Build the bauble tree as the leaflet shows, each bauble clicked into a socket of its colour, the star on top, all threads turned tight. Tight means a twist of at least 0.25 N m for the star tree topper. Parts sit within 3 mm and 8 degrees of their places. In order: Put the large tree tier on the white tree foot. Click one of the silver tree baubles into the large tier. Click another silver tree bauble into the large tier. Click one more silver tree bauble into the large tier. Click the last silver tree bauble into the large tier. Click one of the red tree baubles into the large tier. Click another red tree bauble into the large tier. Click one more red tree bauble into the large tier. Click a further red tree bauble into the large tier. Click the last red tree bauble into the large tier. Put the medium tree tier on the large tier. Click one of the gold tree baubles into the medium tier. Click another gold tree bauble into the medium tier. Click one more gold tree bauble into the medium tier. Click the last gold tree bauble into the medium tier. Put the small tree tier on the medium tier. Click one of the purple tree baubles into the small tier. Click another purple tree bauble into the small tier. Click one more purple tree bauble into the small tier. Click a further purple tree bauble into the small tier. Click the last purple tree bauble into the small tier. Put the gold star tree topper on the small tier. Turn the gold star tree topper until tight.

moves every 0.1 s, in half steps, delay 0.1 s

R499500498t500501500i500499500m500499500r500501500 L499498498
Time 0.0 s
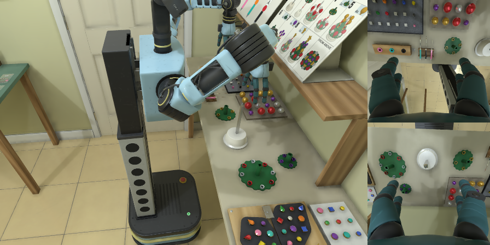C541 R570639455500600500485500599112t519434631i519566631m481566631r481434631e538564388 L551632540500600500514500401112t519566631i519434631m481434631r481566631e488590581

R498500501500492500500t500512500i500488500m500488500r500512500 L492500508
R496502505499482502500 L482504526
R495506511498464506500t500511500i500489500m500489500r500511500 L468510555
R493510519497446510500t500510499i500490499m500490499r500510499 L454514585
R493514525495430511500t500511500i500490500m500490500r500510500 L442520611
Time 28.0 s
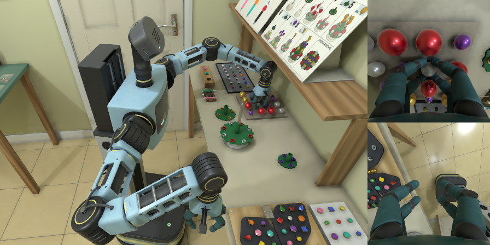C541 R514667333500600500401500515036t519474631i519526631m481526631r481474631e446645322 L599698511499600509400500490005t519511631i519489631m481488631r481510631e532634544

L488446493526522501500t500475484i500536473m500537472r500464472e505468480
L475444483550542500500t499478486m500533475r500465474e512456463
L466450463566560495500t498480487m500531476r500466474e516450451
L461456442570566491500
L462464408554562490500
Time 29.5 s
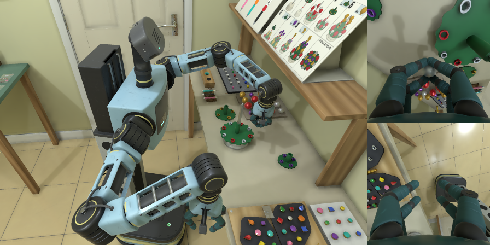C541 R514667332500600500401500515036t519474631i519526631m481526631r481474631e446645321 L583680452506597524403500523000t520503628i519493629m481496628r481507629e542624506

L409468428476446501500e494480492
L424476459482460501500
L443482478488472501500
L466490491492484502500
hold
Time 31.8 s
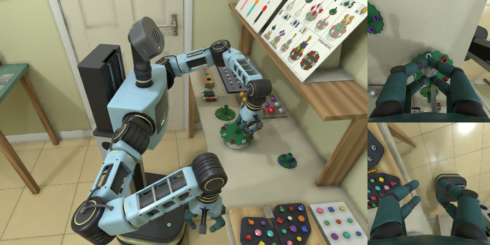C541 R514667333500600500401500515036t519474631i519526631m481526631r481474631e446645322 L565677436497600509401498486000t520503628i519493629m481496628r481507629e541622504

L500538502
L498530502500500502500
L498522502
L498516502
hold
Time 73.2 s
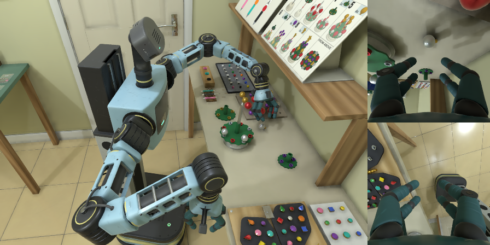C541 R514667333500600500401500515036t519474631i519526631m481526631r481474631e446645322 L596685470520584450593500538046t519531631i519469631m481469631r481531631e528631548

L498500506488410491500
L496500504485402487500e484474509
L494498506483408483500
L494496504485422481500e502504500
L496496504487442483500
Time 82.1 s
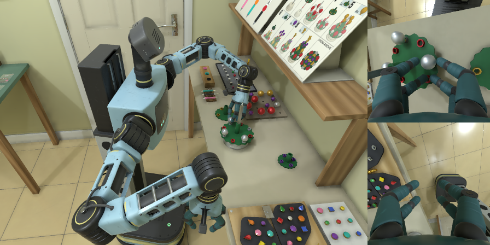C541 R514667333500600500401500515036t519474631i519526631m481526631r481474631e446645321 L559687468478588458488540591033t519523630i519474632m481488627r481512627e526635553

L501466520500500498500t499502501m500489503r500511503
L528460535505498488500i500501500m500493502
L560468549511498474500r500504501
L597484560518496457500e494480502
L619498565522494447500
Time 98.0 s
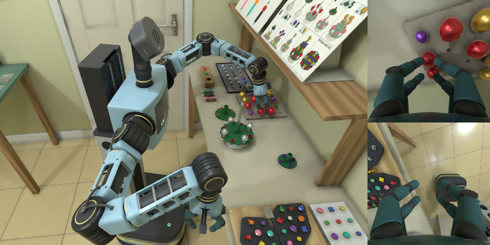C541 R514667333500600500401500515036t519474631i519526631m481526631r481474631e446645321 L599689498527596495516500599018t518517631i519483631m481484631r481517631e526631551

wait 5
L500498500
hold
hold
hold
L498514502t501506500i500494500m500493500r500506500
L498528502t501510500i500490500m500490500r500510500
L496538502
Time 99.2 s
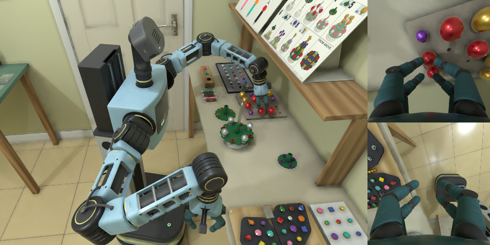C541 R514667333500600500401500515036t519474631i519526631m481526631r481474631e446645321 L599689498527596495516500599019t518518631i519482631m481483631r481517631e526631551

L496538500t500505500
L498530500
L498522500
L498512502502502500500
hold
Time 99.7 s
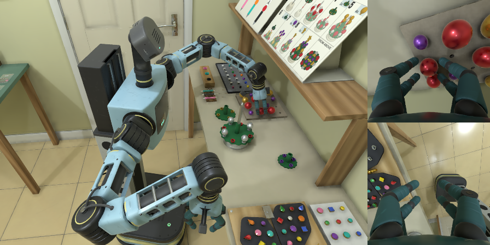C541 R514667333500600500401500515036t519474631i519526631m481526631r481474631e446645321 L599696498527596496516500599037t519526631i519473631m481474631r481526631e527633551

hold
L498500500500500500500
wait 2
Lt500489500i500512500m500511500r500489500
Lt500497500i500506499m500505499r500495499
Lt500497500i500504500m500504500r500496500
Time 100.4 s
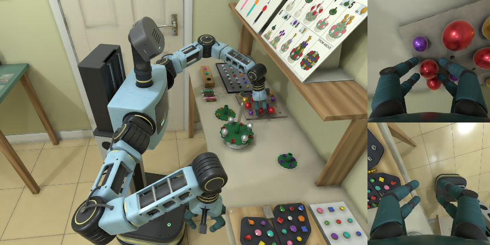C541 R514667333500600500401500515036t519474631i519526631m481526631r481474631e446645321 L599696498527596496516499599034t519525631i519475631m481475631r481525631e527633551

Lt500495500i500506500m500505500r500495500
Lt500495500i500505500r500496500
L498496502r500495500
L498478502t500498499i500505498m500505498r500495498
L494458498t500493497i500513495m500512495r500488496
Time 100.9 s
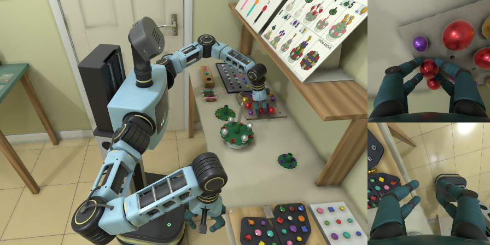C541 R514667333500600500401500515036t519474631i519526631m481526631r481474631e446645321 L599696498527596496516499599021t519518631i519481632m481481632r481519631e527633551

L473438483500506498500t500488495i500519492m500519492r500481492
L445428466500514498500i500520491m500519492r500480492
L414424446498522496500i500518492
L393428435498526496500e473474519
L381430427498528496500m500517493
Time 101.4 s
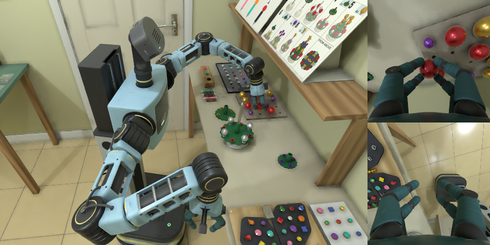C541 R514667333500600500401500515036t519474631i519526631m481526631r481474631e446645321 L593685494528596494522499598016t519516630i519484630m481484630r481518631e524630553

L377434423500528498500
L374440419500528500500
L374448415500524502500
L374462409500520502500
L378478407500516504500e522456457
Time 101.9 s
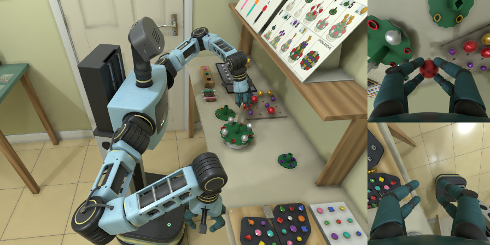C541 R514667333500600500401500515036t519474631i519526631m481526631r481474631e446645321 L571673480530595489538499593016t519516630i519484630m481484630r481518631e521625554

L390498415500512506500
L409510426500508508500
L434516445
L454516462500502506500
L473512481500500504500
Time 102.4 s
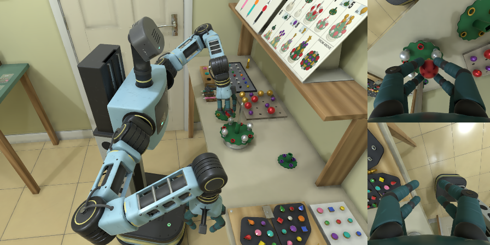C541 R514667332500600500401500515036t519474631i519526631m481526631r481474631e446645321 L548671462526596487546499589016t519516630i519484630m481484630r481518631e526617545

hold
hold
hold
hold
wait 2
L500518500
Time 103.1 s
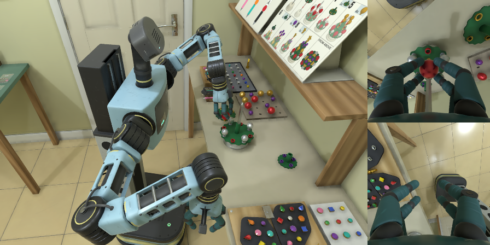C541 R514667333500600500401500515036t519474631i519526631m481526631r481474631e446645322 L545672459524596487546500589016t519516630i519484630m481484630r481518631e527616543

L500538498498500500500
L500550498
L498546498
L498538500
L498530500
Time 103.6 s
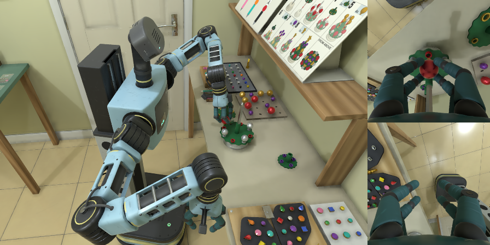C541 R514667333500600500401500515036t519474631i519526631m481526631r481474631e446645322 L545679459524596487546500589016t519516630i519484630m481484630r481518631e529619542

L498522502
L498516502
hold
hold
hold
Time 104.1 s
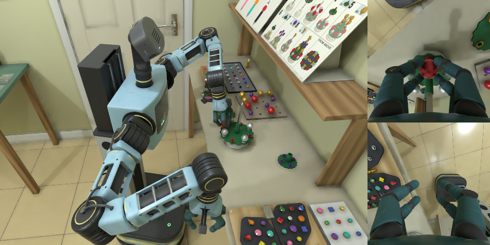C541 R514667333500600500401500515036t519474631i519526631m481526631r481474631e446645322 L545684458524596487547500589016t519516630i519484630m481484630r481518631e530621542

hold
hold
hold
Li501517493m501517493r501481492
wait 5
L498502502i501517493m501517493r501480492
hold
hold
Lt499491497i501517493m501517493r501481492
hold
hold
L500508502
L502514502
L502518502
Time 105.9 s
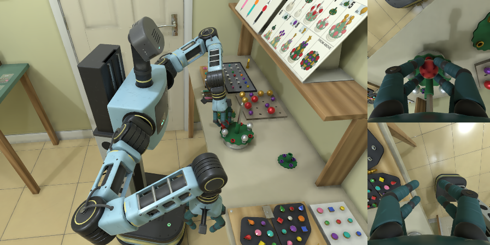C541 R514667333500600500401500515036t519474631i519526631m481526631r481474631e446645322 L545684458524596487547500589016t519516630i519484630m481483630r481517631e530621542

L502522502i501517493m501517493r501481492
L502522502500500502500i501517493m501517493r501481492
Lt500490497i500518493r500482493
L502510502
L500500504e496494500
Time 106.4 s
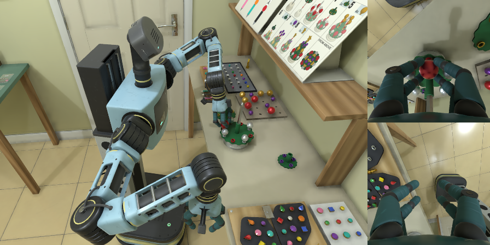C541 R513667333500600500401500515036t519474631i519526631m481526631r481474631e446645321 L545685458525596486546501589016t519516630i519484630m481483630r481517630e530621542

L500494504
L500490504
L498490504
hold
L498494502
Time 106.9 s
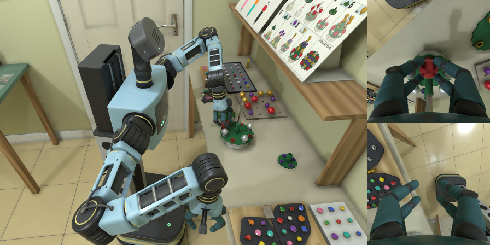C541 R514667333500600500401500515036t519474631i519526631m481526631r481474631e446645321 L545683459524596487547501588016t520516630i519484631m481483630r481517630e529620542

hold
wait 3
L498502502t499495498i500509497m500509497r500491497
L498504502t499500500i500501500m500501500r500501500
L498506502t500502500i500498500m500498500r500502500
L498506502t500504500i500496500m500496500r500504500
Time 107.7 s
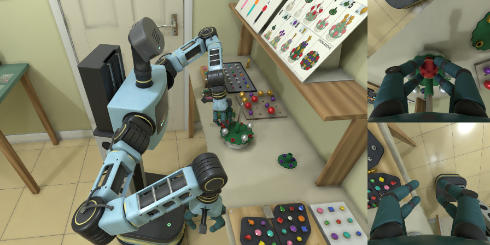C541 R514667333500600500401500515036t519474631i519526631m481526631r481474631e446645321 L545683458524596487547501588018t519517630i519483631m481482631r481519631e529620542

Lt500504500i500496500m500496500r500504500
L498500502
L498482502i500498500
L502460506t500502500i500497500m500498500
L517440519r500501500
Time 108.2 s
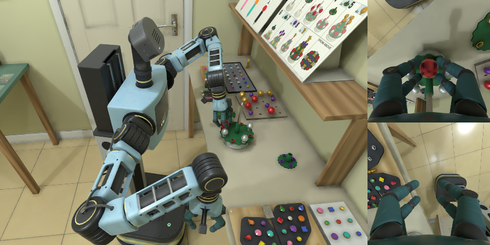C541 R514667333500600500401500515036t519474631i519526631m481526631r481474631e446645321 L545683459524596487546501589026t519521630i519479631m481478631r481523631e529620542

L536432539500502502500t499502501m500498500
L567452563
L592480582500500502500i500499500
L612510589500494498500
L624528589500488494500e481532535
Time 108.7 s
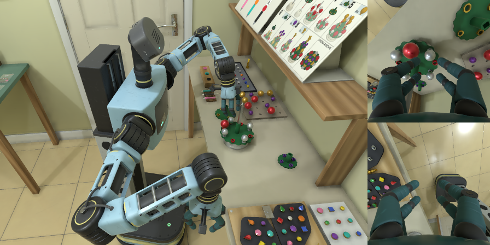C541 R514667333500600500401500515036t519474631i519526631m481526631r481474631e446645321 L556673468523596486547502588031t518524631i519476631m481476631r481524631e524621549

L630536581500480490500
L631540574497476488500
L633540572497474486500
L633538572497474484500
L635532574497472484500
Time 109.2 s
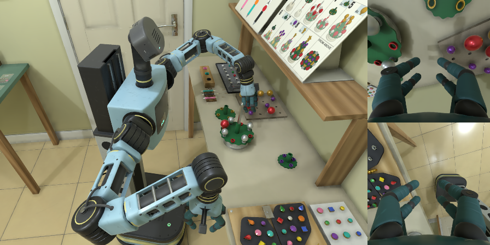C541 R514667333500600500401500515036t519474631i519526631m481526631r481474631e446645322 L580680482528595487537501593032t518524631i519476631m481476631r481524631e523627553

L633526574499474484500
L619518567499476488500e525506475
L601512558500480492500
L574506543500486494500
L549502530500490496500
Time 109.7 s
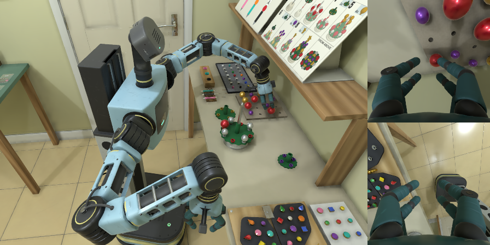C541 R514667333500600500401500515036t519474631i519526631m481526631r481474631e446645321 L607685497537593492519501598032t518524631i519476631m481476631r481524631e527630550

L529500517
hold
hold
hold
L498500500
hold
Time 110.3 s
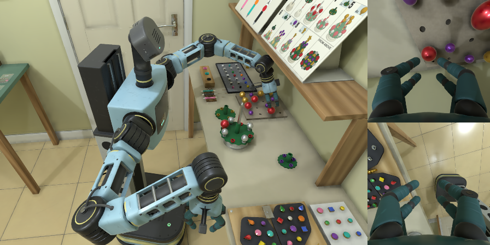C541 R514667333500600500401500515036t519474631i519526631m481526631r481474631e446645322 L613685500538592493516501599032t518524631i519476631m481476631r481524631e529631548

hold
L498522502502500500500t500503500i500497500m500497500r500503500
L496542502
L496556502i500498500
L496554500
L498542500
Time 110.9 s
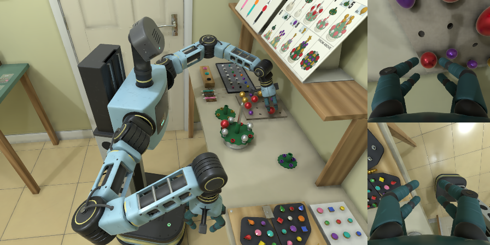C541 R514667333500600500401500515036t519474631i519526631m481526631r481474631e446645321 L612692500538592494516500599037t518527631i519474631m481474631r481526631e529632548

L498530500
hold
hold
hold
hold
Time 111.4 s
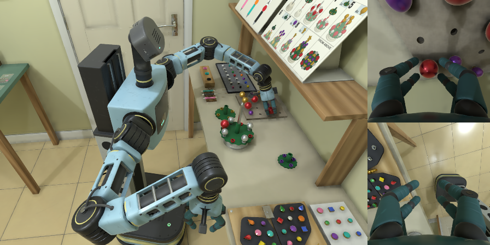C541 R514667333500600500401500515036t519474631i519526631m481526631r481474631e446645321 L612696500538592494516500599037t518527631i519474631m481473631r481527631e530634548

L498500502t500493500i500506500m500506500r500494500
L498502502t500497500i500502500m500502500r500498500
Lt500494498i500509498m500509498r500491498
Lt500494500i500505500m500505500r500495500
L498498500t500495500
L498494500i500503501m500503501r500500501
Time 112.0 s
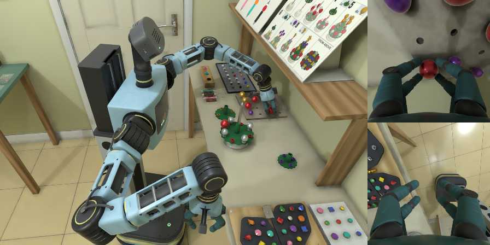C541 R514667333500600500401500515036t519474631i519526631m481526631r481474631e446645321 L612697500538592494516500599024t518520630i519480630m481479630r481520630e530634548

L498476500t500499499i500503499m500503499r500497499
L492456496500504500500t500494497i500511496m500511496r500490496
L465446475500530500500t500489496i500517493m500517493r500482493
L432446449500562502500t500488496i500518493m500518493r500481493
L401450424500594502500e471486529
